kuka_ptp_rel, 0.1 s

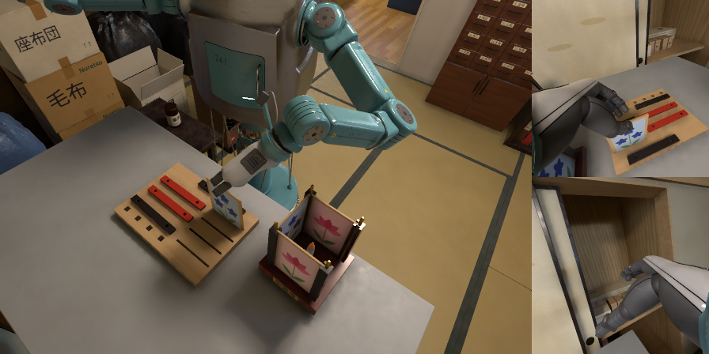R joints 96 57 -42 131 33 -104 113, 526 -292 480, 85 26 -45, 44 -83 36, 96, tips 15 -12 123, 21 106 124, 4 106 125. L joints 59 53 -36 109 79 -70 39, 527 191 185, -14 -51 -85, -97 22 3, 18, tips 16 -31 124, 24 -63 126, 7 -64 125. Torso joints 264. Base. Camera 868 434 690, -59 -26 -77, -43 90 3

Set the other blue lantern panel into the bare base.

L: PTP_REL {A1 0.07, A2 -0.40, A3 -0.25, A4 -0.06, A5 -0.43, A6 0.04, A7 0.25}
